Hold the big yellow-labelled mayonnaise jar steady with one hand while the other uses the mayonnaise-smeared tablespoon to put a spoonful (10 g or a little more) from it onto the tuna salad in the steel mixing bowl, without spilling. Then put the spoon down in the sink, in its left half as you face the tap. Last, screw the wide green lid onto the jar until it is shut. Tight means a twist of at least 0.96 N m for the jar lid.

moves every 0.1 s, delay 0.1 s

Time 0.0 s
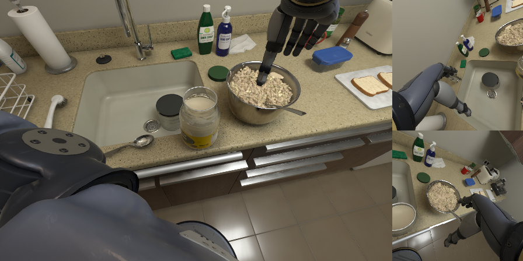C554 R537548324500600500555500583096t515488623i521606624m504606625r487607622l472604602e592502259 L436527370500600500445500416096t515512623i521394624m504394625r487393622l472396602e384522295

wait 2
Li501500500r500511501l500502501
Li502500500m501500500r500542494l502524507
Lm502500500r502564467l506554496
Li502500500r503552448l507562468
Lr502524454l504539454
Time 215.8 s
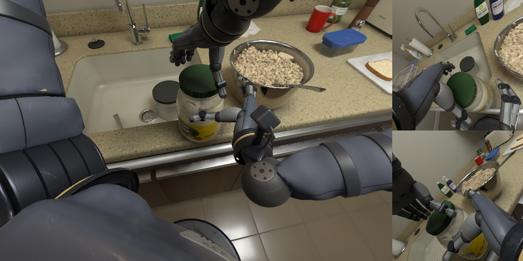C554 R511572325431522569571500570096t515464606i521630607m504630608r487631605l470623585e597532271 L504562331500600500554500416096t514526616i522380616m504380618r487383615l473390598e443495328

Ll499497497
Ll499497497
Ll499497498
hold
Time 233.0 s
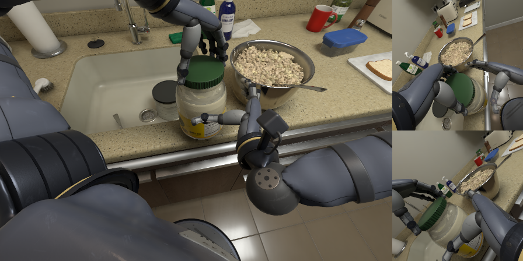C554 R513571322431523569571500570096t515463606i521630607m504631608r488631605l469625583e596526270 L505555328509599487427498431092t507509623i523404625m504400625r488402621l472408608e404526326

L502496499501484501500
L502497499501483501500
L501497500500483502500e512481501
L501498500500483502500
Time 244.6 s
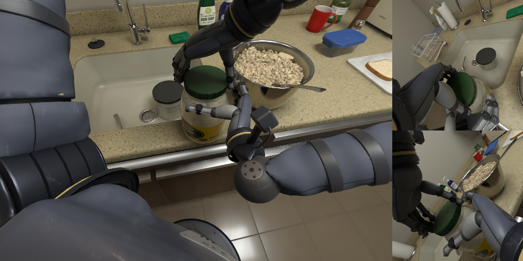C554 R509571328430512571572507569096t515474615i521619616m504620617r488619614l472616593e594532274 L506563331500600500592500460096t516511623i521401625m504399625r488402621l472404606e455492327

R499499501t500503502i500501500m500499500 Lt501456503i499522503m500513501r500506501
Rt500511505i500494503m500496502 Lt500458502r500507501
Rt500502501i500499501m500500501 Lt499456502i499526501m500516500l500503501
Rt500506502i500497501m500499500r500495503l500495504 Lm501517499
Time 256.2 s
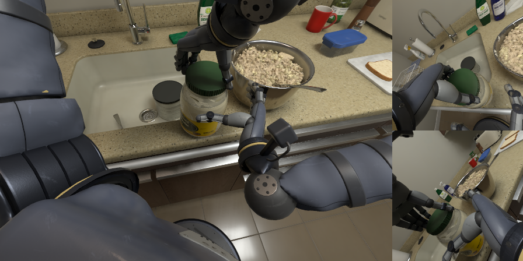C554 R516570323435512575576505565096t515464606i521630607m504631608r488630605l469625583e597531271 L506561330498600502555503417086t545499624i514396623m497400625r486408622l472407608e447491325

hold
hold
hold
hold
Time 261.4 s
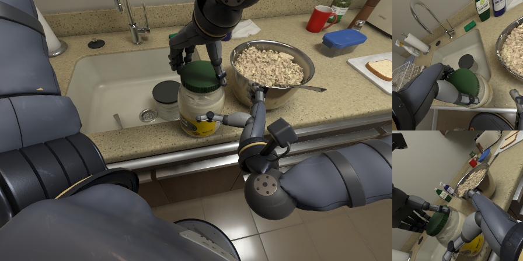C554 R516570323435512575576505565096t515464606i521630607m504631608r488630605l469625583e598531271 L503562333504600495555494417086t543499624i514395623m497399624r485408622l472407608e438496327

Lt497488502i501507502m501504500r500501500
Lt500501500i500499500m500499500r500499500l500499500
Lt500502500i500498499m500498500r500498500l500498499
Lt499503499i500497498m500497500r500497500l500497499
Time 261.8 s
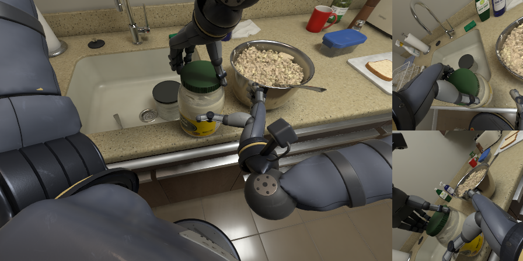C554 R516570323435512575576505565096t515464606i521630607m504631608r488630605l469625583e597531271 L503562333504600495555494417089t544500624i514394622m496399624r485407622l472407608e438496327

Lt499503499i500497497m500496500r500496500l500496498
Lt491516495i503488492m502485494r501481496l500487493
Lt483524491i505482487m505480489r500471488l500477484
Lt481525490i506482488m506486492r502476489
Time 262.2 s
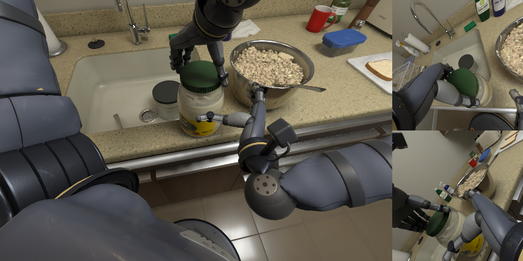C554 R516570323435512575576505565096t515464606i521630607m504631608r488630605l469625583e597531271 L503562333504600496555494417096t542505623i514389619m496392623r485400621l472403606e438495327

Lt483516492i504490493m505491494r502488493
Lt489507496i502498500m503497498r502496497l499493494
Lt492502498i501503504m502498499
R501499499 L500499499i501504505l499496496
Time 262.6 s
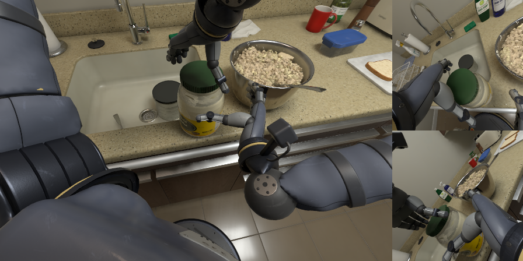C554 R516570323435512575576505565096t515464606i521630607m504631608r488630605l469625583e597531271 L503562333504600496555494417096t520530613i520372608m503376614r487377611l472385594e439495327

R504497496 L501493498500501501500t497500500l499496496
R507493492 L501486498
R510491489 L501477497i500501500
R510491489 L501470496
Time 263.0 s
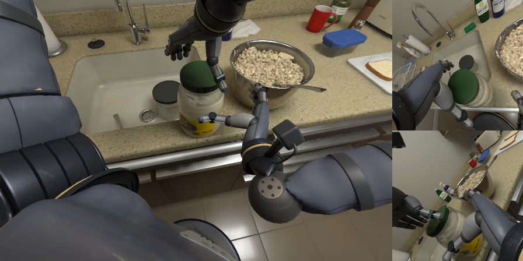C554 R518569321435512575576505565096t515464606i521630607m504631608r488630605l469625583e599530270 L504559332503600496554495416096t515530612i521376612m504375613r487375610l471380590e439495326

R506494493 L501466495
R502498498 L501467496e498489487
L501472498
L500480498
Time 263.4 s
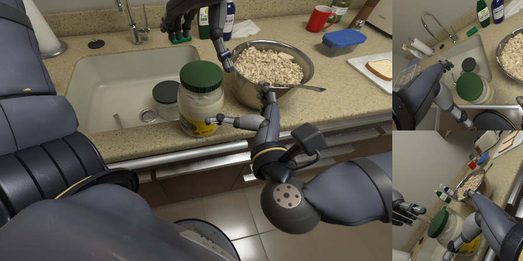C554 R520566318435512575576505565096t515464606i521630607m504631608r488630605l469625583e602528267 L504546331503600496554495416096t515530612i521376612m504375613r487375610l471379589e437491322

L500489499
hold
hold
hold
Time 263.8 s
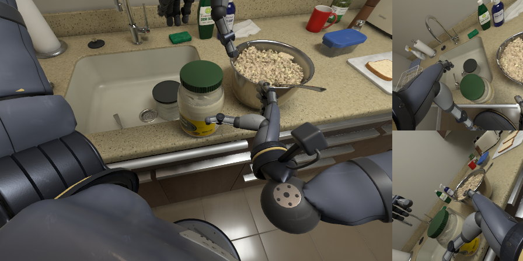C554 R521566318435512575576505565096t515464606i521630607m504631608r488630605l469625583e602528267 L504540330503600496554495416096t515530612i521376612m504375613r487375610l471379589e437489320

hold
hold
hold
hold
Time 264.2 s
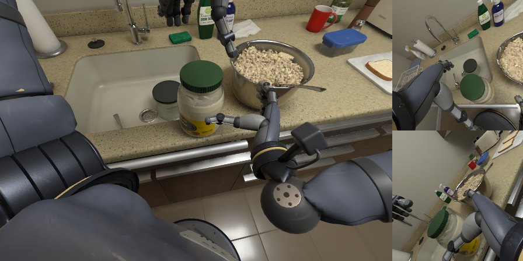C554 R521566318435512575576505565096t515464606i521630607m504631608r488630605l469625583e602528267 L504540330503600496554495416096t515530612i521376612m504375613r487375610l471379589e437489320

hold
hold
hold
hold
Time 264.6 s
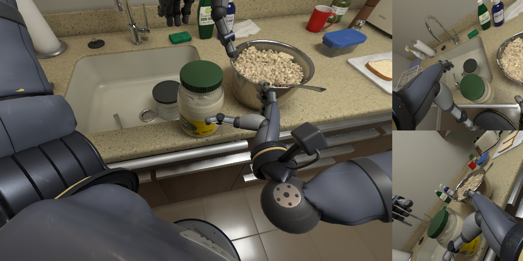C554 R521566318435512575576505565096t515464606i521630607m504631608r488630605l469625583e602528267 L504540330503600496554495416096t515530612i521376612m504375613r487375610l471379589e437489320

hold
hold
hold
hold
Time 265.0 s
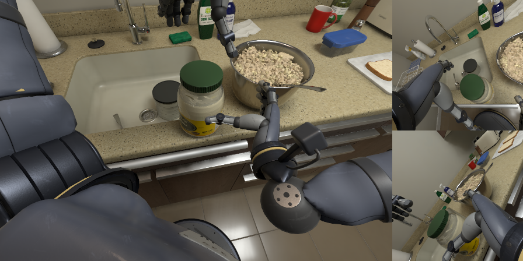C554 R521566318435512575576505565096t515464606i521630607m504631608r488630605l469625583e602528267 L504540330503600496554495416096t515530612i521376612m504375613r487375610l471379589e437489320

hold
hold
hold
hold
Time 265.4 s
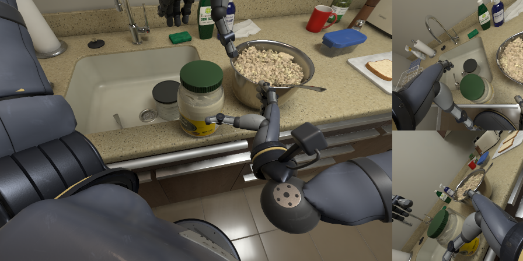C554 R521566318435512575576505565096t515464606i521630607m504631608r488630605l469625583e602528267 L504540330503600496554495416096t515530612i521376612m504375613r487375610l471379589e437489320

hold
hold
hold
hold
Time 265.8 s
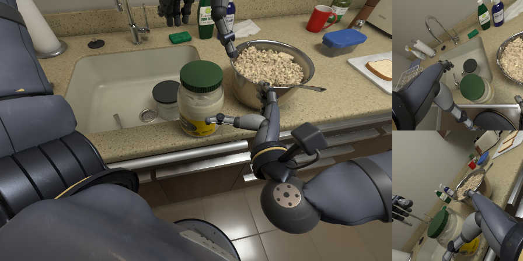C554 R521566318435512575576505565096t515464606i521630607m504631608r488631605l469625583e602528267 L504540330503600496554495416096t515530612i521376612m504375613r487375610l471379589e437489320

hold
hold
hold
hold
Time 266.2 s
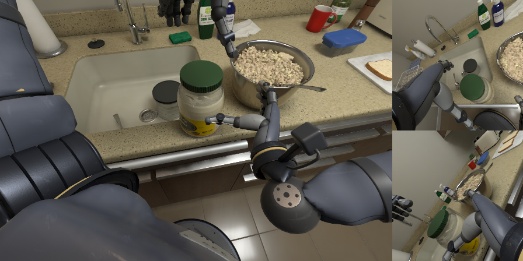C554 R521566318435512575576505565096t515464606i521630607m504631608r488630605l469625583e602528267 L504540330503600496554495416096t515530612i521376612m504375613r487375610l471379589e437489320

hold
hold
hold
hold
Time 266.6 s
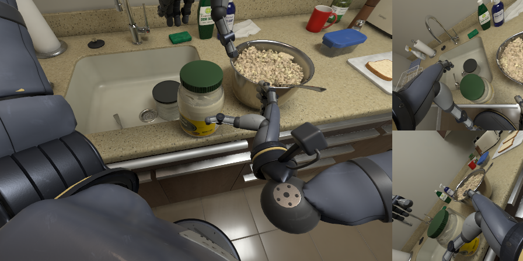C554 R521566318435512575576505565096t515464606i521630607m504631608r488630605l469625583e602528267 L504540330503600496554495416096t515530612i521376612m504375613r487375610l471379589e437489320

hold
hold
hold
hold
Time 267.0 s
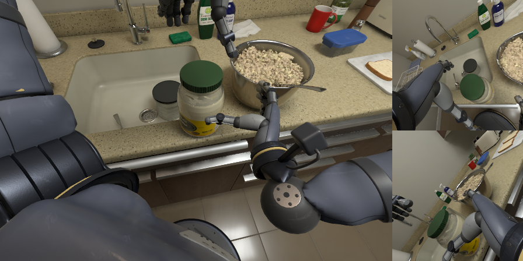C554 R521566318435512575576505565096t515464606i521630607m504631608r488630605l469625583e602528267 L504540330503600496554495416096t515530612i521376612m504375613r487375610l471379589e437489320

hold
hold
hold
hold
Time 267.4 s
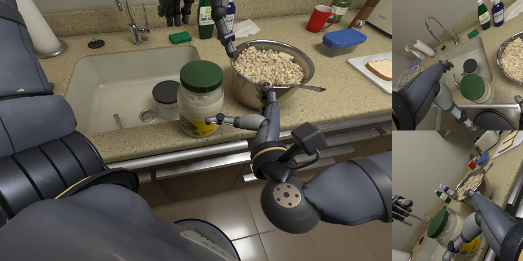C554 R521566318435512575576505565096t515464606i521630607m504631608r488630605l469625583e602528267 L504540330503600496554495416096t515530612i521376612m504375613r487375610l471379589e437489320

hold
hold
hold
hold
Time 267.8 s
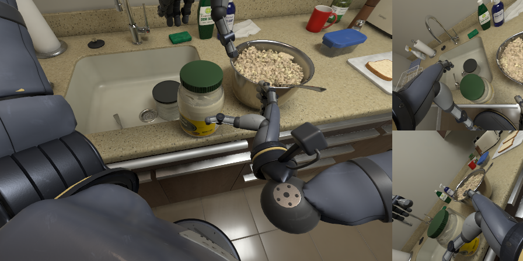C554 R521566318435512575576505565096t515464606i521630607m504631608r488630605l469625583e602528267 L504540330503600496554495416096t515530612i521376612m504375613r487375610l471379589e437489320

hold
hold
hold
hold
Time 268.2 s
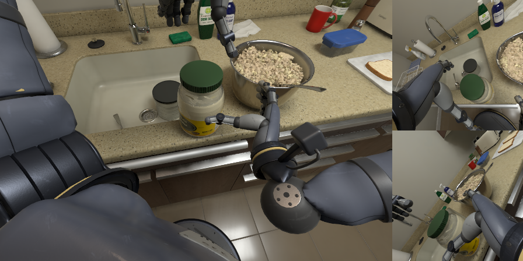C554 R521566318435512575576505565096t515464606i521630607m504631608r488630605l469625583e602528267 L504540330503600496554495416096t515530612i521376612m504375613r487375610l471379589e437489320

hold
hold
hold
hold
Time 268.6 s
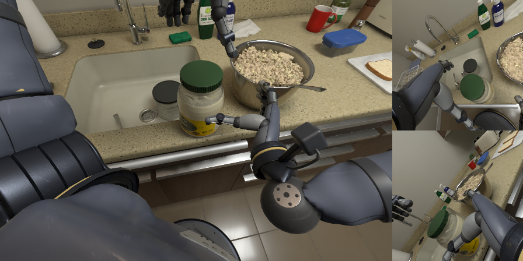C554 R521566318435512575576505565096t515464606i521630607m504631608r488630605l469625583e602528267 L504540330503600496554495416096t515530612i521376612m504375613r487375610l471379589e437489320

hold
hold
hold
hold
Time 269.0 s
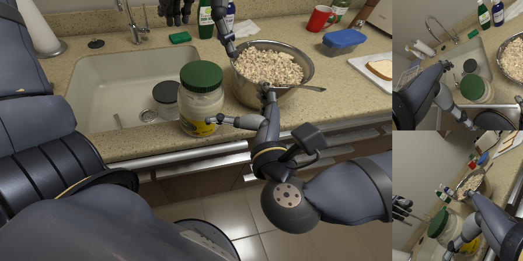C554 R521566318435512575576505565096t515464606i521630607m504631608r488630605l469625583e602528267 L504540330503600496554495416096t515530612i521376612m504375613r487375610l471379589e437489320

hold
hold
hold
hold
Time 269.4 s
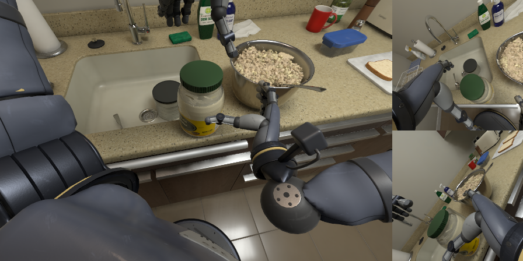C554 R521566318435512575576505565096t515464606i521630607m504631608r488630605l469625583e602528267 L504540330503600496554495416096t515530612i521376612m504375613r487375610l471379589e437489320

hold
